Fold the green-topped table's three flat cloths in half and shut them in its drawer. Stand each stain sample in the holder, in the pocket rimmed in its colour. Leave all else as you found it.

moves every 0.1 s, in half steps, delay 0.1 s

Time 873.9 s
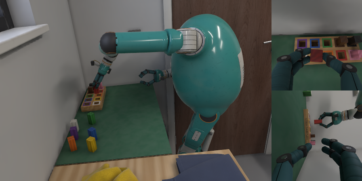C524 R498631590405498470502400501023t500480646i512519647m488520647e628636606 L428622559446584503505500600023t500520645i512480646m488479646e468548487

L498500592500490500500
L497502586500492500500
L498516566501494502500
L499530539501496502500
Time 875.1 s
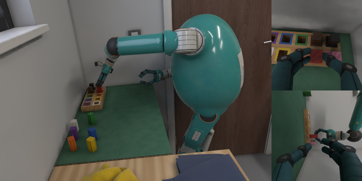C524 R498631590405498470502400501023t500480646i512519647m488520647e628636606 L427632584445584498495500600023t500520645i512480646m488479646e470558515

L499502498
L497502497
L497504497501498497500
L499506498
L500508500500500500500
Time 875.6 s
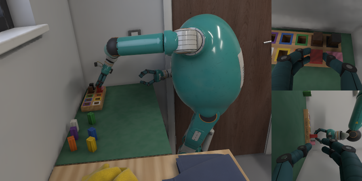C524 R498631590405498470502400501023t500480646i512519647m488520647e628636606 L426632583446584498495499600023t500520645i512480646m488479646e470558515

L501510502
L500510500
L500512500
L500512500
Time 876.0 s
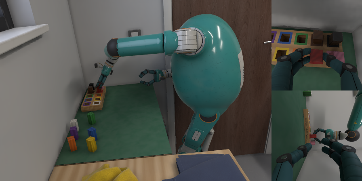C524 R498631590405498470502400501023t500480646i512519647m488520647e628636606 L426635583446584498495499600023t500520645i512480646m488479646e470560516

L500512500
L500510500
L500510500
L500510500
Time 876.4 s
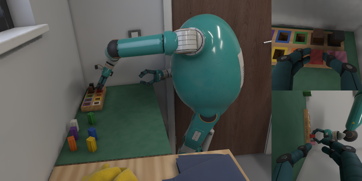C524 R498631590405498470502400501023t500480646i512519647m488520647e628636606 L426637583446584498495499600023t500520645i512480646m488479646e470561516

L500512500
L502512499
L500500500
hold
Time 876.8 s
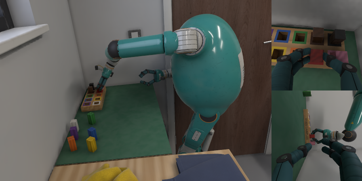C524 R498631590405498470502400501023t500480646i512519647m488520647e628636606 L426638584445584498495499600023t500520645i512480646m488479646e470562516

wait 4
Lt500490497i500508498m500509497
Lt500496499i500503499m500504499
Lt500501500i500499500m500499500
Lt500502500i500498500m500498500
Lt500503500i500497500m500497500
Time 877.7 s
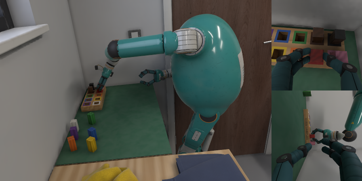C524 R498631590405498470502400501023t500480646i512519647m488520647e628636606 L426638584446584498495499600026t500522646i512478646m488478647e470562516

Lt500504500i500496500m500496500
L502500499t500505500i500496500m500496500
Lt500504500
hold
R500500500
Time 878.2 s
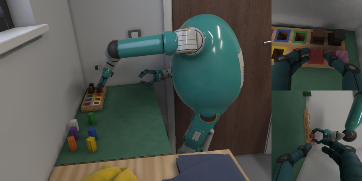C524 R498631590405498470502400501023t500480646i512519647m488520647e628636606 L427638583446584498495499600035t500526646i512474646m488474647e470562516

Lt500501500
L499500498
Lt500501500
L499500498
L499500498
hold
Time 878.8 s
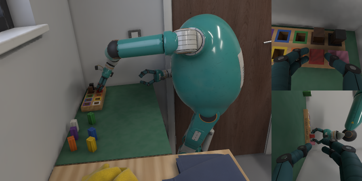C524 R498631590405498470502400501023t500480646i512519647m488520647e628636606 L426638583446584498495499600037t500528646i512474646m488473647e470562516

hold
L502492499
L502482499
L500468500
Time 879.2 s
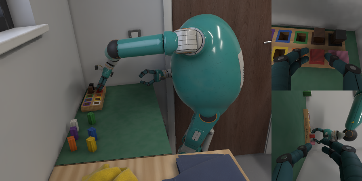C524 R497631590405498470502400501023t500480646i512519647m488520647e628636606 L427637583446584498495499600037t500528646i512474646m488473647e470561515

L499462498
L500462485500502500500
L501466467500506500500
L501478441500514500500
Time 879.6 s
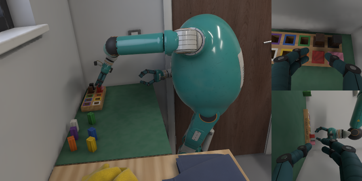C524 R498631590405498470502400501023t500480646i512519647m488520647e628636606 L427629581446584498496499600037t500528646i512474646m488473647e469557513

L500492418500518500500
L501502404499520498500
L502502402499520498500
L502502403500522500500
